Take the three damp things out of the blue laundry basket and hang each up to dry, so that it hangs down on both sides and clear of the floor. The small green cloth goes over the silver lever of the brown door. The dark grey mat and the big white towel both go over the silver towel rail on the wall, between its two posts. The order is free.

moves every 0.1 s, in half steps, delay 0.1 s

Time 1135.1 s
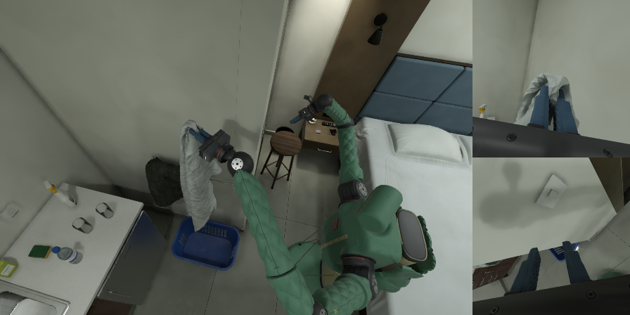C554 R594741495438578503564549559033e711782535 L465645389423491563563500578008e560700250

R502490496 L502488496e491498514
Le491502517
hold
hold
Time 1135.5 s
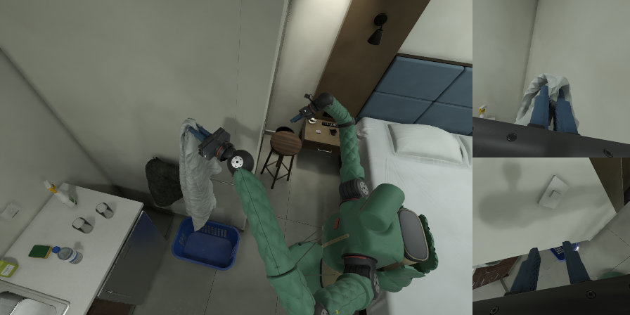C554 R594739495438578503564549559033e711781535 L465644389423491563563500577008e560699250

hold
hold
hold
hold
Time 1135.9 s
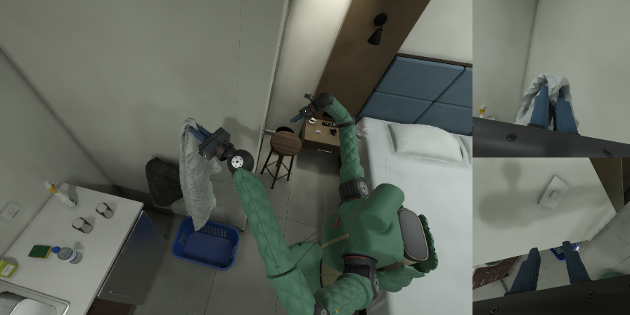C554 R594739495438578503564549559033e711781535 L465644389423491563563500577008e560699250

R500494497
R502488496e496492501 L504488496e491496514
R503478497e497482500 L504478496e491486514
R503470497e497472500 L504468496e491476514
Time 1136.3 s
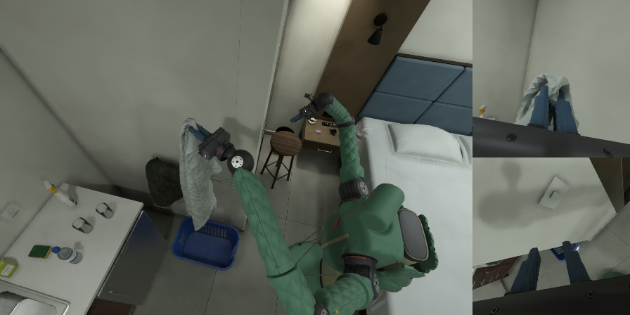C554 R594738495438578503564549559033e711779535 L465643389423491563563500577008e560697250

R504464496e497466500 L503462494e490470515
R503454494e496458501 L503452494e491464517
R502448496e491456503 L503446494e491462519
R502446496e489456502 L503446497e491462519
